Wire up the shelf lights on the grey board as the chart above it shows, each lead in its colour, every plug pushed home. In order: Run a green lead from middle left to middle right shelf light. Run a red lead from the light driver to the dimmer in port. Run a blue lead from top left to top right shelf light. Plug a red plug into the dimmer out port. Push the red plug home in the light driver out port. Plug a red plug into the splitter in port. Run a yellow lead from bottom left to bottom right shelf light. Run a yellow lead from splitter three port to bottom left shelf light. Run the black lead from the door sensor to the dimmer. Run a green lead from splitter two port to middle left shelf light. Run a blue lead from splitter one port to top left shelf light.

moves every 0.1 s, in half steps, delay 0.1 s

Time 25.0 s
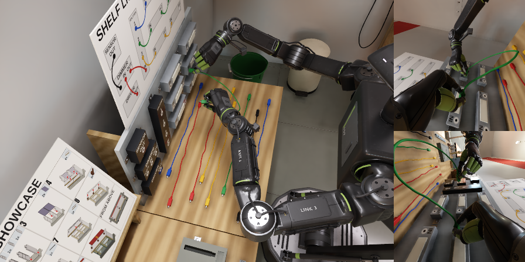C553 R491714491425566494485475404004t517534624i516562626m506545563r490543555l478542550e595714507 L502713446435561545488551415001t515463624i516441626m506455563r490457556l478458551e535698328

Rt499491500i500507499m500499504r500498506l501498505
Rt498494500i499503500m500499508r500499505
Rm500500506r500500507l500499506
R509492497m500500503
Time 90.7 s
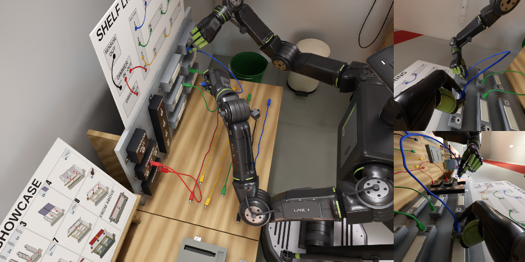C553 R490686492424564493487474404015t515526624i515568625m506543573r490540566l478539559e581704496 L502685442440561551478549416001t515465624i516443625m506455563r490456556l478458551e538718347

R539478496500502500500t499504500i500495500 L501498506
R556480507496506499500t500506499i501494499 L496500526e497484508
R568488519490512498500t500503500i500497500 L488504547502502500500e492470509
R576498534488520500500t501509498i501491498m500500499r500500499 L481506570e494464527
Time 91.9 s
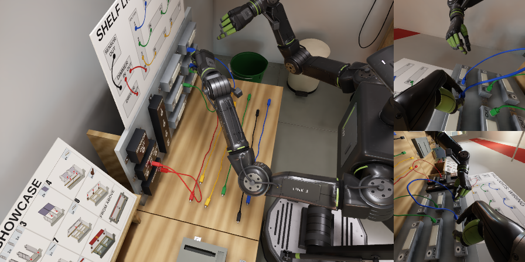C553 R517684504424565503465464413007t515531624i515563625m506543575r490540566l478539559e598720507 L491688468441561553477550416000t512464624i516443625m506455563r490456556l478458551e538706363

R502498500
Li499515494
Li501515494
hold
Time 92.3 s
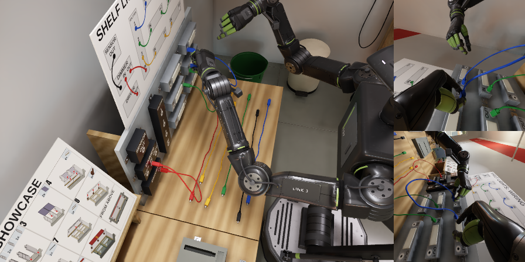C553 R517684505424565503465464413007t515531624i515563625m506543575r490540566l478539559e598719507 L491688469441561553477550417001t517464624i517442626m506455562r490456556l478458551e538706364

hold
Lt501486496i502515495
hold
L501496496
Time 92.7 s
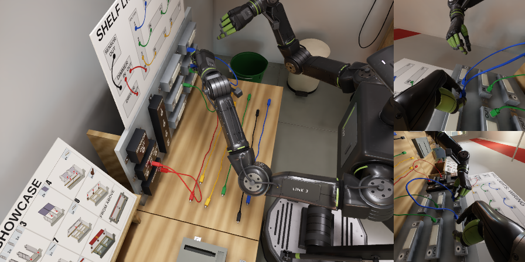C553 R517684505424565503465464413007t515531624i515563625m506543575r490540566l478539559e598719507 L491688469441561553477550417001t517465624i516442626m506455562r490456556l478458551e538706364

L496496497500498500500
L492496499500494500500
L490496500500490502500
L486494502502490502500
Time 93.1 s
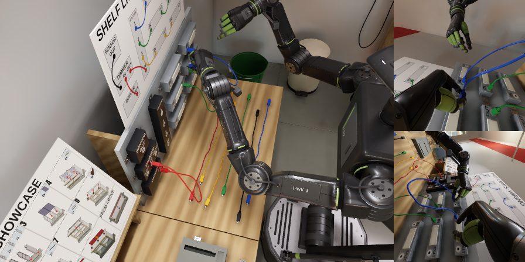C553 R517684505424565503465464413007t515531624i515563625m506543575r490540566l478539559e598719507 L489687469439561550480550415001t517465624i516442626m507455562r490456556l478458551e538705365

L486496502502490500500
L488496500500490500500
L492496501
R503496496 L494498501t500486495m500500501
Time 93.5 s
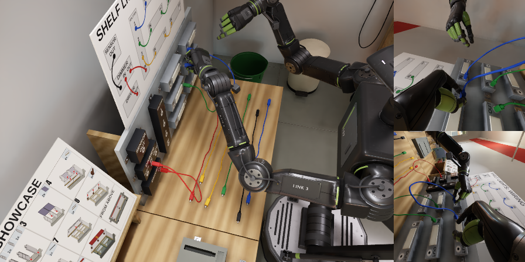C553 R517684505424565503465464413007t515531624i515563625m506543575r490540566l478539559e598719507 L485687469436561547485550415001t517465624i516442626m507455562r490456556l478458551e538704366

L494498499
L494496497
L494498497502502502500
L492498497t501485495i503516494
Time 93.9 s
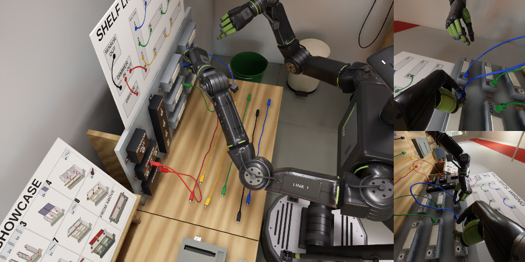C553 R517684505424565503465464413007t515531624i515563625m506543575r490540566l478539559e598719507 L484687470436560547484550415001t517465624i516442626m507455563r490456556l478458551e538704367

L491500494502502502500t500482493i503519492
L488502496502504502500t500479491i504522490
L488502496500504502500t500476490i505525489
L488502496t500473488i505528486
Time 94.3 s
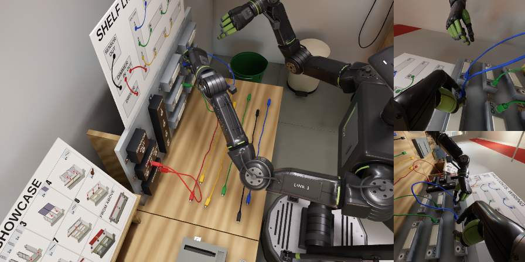C553 R517684505424565503465464413007t515531624i515563625m506543575r490540566l478539559e598719507 L484687470436559550481550416000t518464624i516442626m507455563r490456556l478458551e538704367

Lt500471486i506531484
hold
hold
L495502495t499472487i506532483
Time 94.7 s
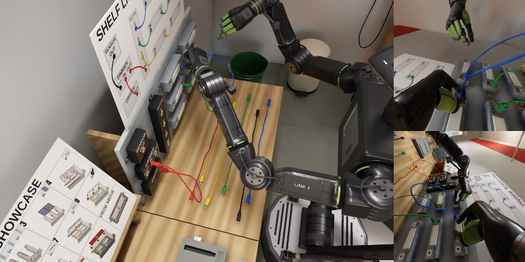C553 R517684505424565503465464413007t515531624i515563625m506543575r490540566l478539559e597719507 L484687470436559550481550416000t519463623i516442626m507455563r490456556l478458551e538703367

L499500496
L501500496
L505500497
L507498495
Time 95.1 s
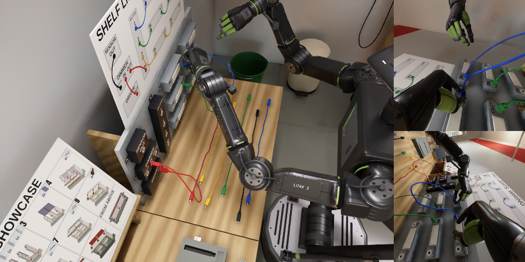C553 R517684505424565503465464413007t515531624i515563625m506543575r490540566l478539559e597719507 L484687470436559549481550416000t518463624i516442626m507455563r490456556l478458551e538704367

L509498495t499471486
Lt499478491i505525488m500500499
Lt498486495i503518493
Lt501488496i503516494
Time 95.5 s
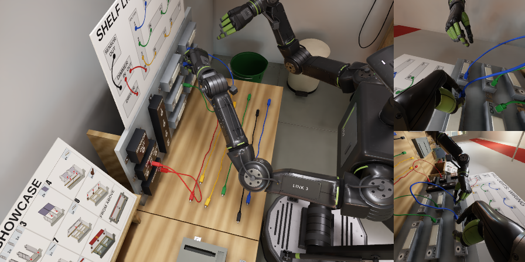C553 R517684505424565503465464413007t515531624i515563625m506543575r490540566l478539559e597719507 L485687470436559549481550415001t513464624i516443626m507455562r490456556l478458551e538704366

Lt503487496
Li503515494
hold
L505496497t504485495i502514495
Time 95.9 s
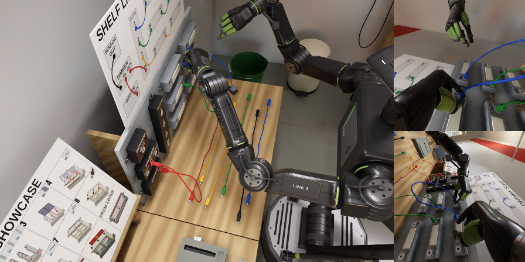C553 R517684505424565503465464413007t515531624i515563625m506543575r490540566l478539559e598719507 L485687470436559549481550415001t512466624i517443625m507455562r490456556l478458551e538704366

hold
hold
hold
L511498494
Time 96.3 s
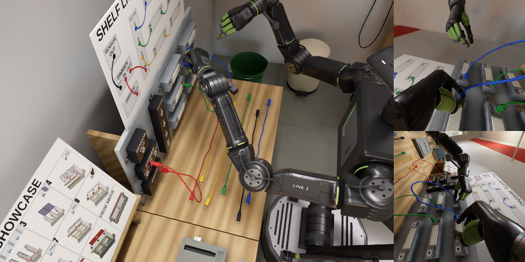C553 R517684505424565503465464413007t515531624i515563625m506543575r490540566l478539559e598719507 L485687470436559549481550415001t513465624i517443626m507455562r490456556l478458551e538705366

L524498490t505485495m500500501
L539498484
L553496482
L560496479
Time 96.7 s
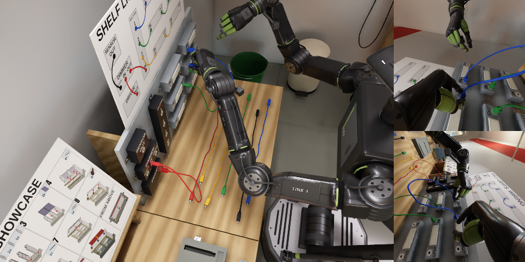C553 R517684505424565503465464413007t515531624i515563625m506543575r490540566l478539559e598719507 L493687467436559549481550415001t514465624i517443626m507455563r490456556l478458551e538708363

L564496480t504483494i501515494
L564498478t505480492i502519492
L564498478t505477491i503522491
L562500480500498500500t505474489i505524489
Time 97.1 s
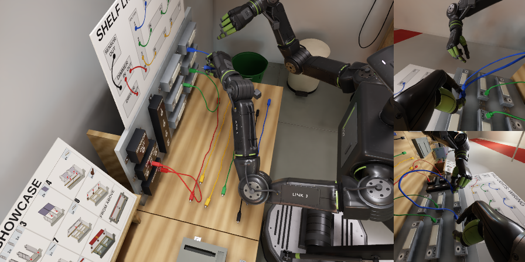C553 R517684505424565503465464413007t515531624i515563625m506543575r490540566l478539559e598719507 L507687463436559549481550416001t516465624i516443626m507455563r490456556l478458551e538713359

L558502479498494498500t505472487i506527486e498504488
L550512478494488497500t505469485i506530484e494488487
L543520474490480496500
L533526473489472494500
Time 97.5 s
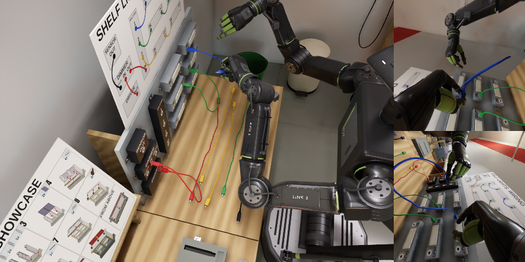C553 R517684505424565503465464413007t515531624i515563625m506543575r490540566l478539559e598719507 L517689459433561543487548413000t516464624i516443625m507455563r490456556l478458551e538713357

L528530474487468492500
L526532474487468494500
L524532474487466494500
L524532474487466494500
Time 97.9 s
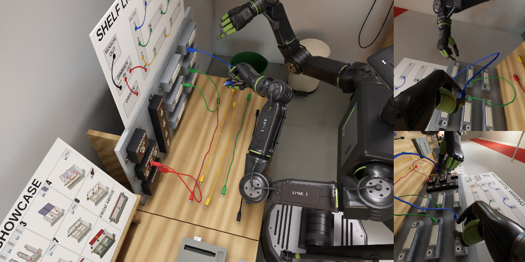C553 R517684505424565503465464413007t515531624i515563625m506543575r490540566l478539559e598719507 L524698452429568517515538409000t516464624i516443625m507455563r490456556l478458551e539714362

L526532474485468494500e507488532
L526532474485468492500e502470527
L524532474485466494500e498454524
L523534473485466494500e498452522
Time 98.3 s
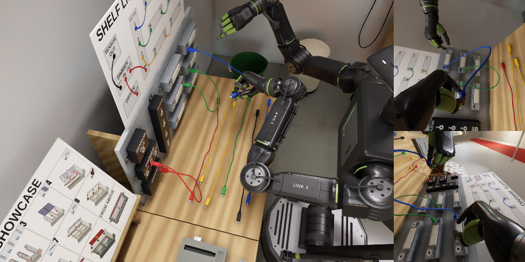C553 R517684505424565503465464413007t515531624i515563625m506543575r490540566l478539559e598719507 L529706446432573492539527412000t516464624i516443625m507455563r490456556l478458551e540708368

L523534473485466492500e500452522
L524534476487466492500e504448527
Re498502498 L524534476487468494500e503412521
L522532475485468494500e508386515
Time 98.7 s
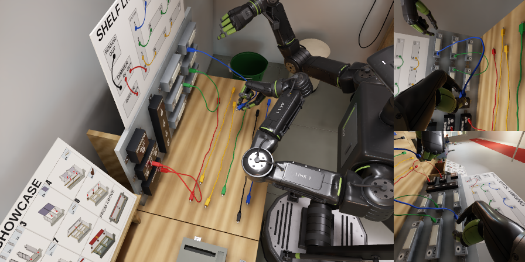C553 R517684505424565503465464413007t515531624i515563625m506543575r490540566l478539559e597720507 L535714440441574468561515422000t516464624i516443625m507455563r490456556l478458551e540694372

L519532473485466494500e519396523
L521536473487466492500e526420528
L521536473489468492500e527444531
L516546478491476494500e520482527
